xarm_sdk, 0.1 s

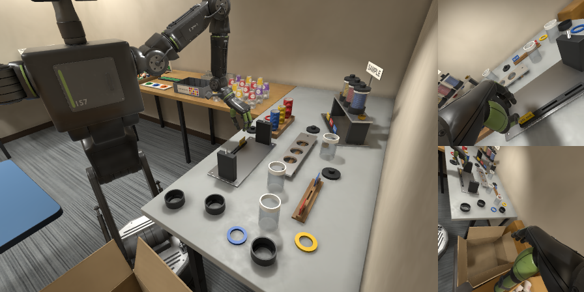R 473 -279 368, 0 -1 -100, 46 89 -1, 96, tips 15 -12 123, 21 106 124, 4 106 125, -13 107 122, -28 104 102. L 189 517 107, 16 3 -99, -93 -33 -16, 19, tips 15 -30 124, 23 -64 125, 6 -64 125, -10 -41 61, -21 -40 55. Base. Camera 903 -39 573, -73 44 -53, 54 84 -6
right.set_servo_cartesian([472.8, -279.1, 368.4, -179.6, 0.2, 152.7])
right.set_gripper_position(850)
right.move_thumb(15.0, -12.1, 123.1)
right.move_index(21.1, 105.7, 124.2)
right.move_middle(4.0, 106.3, 125.3)
right.move_ring(-12.5, 106.7, 121.6)
right.move_little(-28.2, 104.4, 102.2)
left.set_servo_cartesian([189.2, 517.4, 107.2, -170.9, -1.2, -70.6])
left.set_gripper_position(171)
left.move_thumb(15.5, -29.7, 123.7)
left.move_index(23.4, -63.9, 125.3)
left.move_middle(5.9, -64.0, 124.9)
left.move_ring(-9.8, -40.6, 61.3)
left.move_little(-21.5, -39.8, 55.1)
base.move(0.0, 0.0, 0.0)

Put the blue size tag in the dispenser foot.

right.set_servo_cartesian([472.8, -279.6, 368.2, -179.7, 0.2, 152.7])
right.move_thumb(14.9, -12.0, 123.1)
right.move_ring(-12.6, 106.7, 121.6)
left.set_servo_cartesian([189.6, 516.4, 147.3, -170.9, -1.4, -70.7])
left.set_gripper_position(156)
left.move_thumb(15.6, -29.4, 123.8)
left.move_index(23.4, -62.7, 125.0)
left.move_middle(5.9, -63.0, 124.9)
left.move_ring(-9.9, -40.5, 63.3)
left.move_little(-21.4, -39.6, 56.3)
base.move(0.0, 0.1, 0.0)
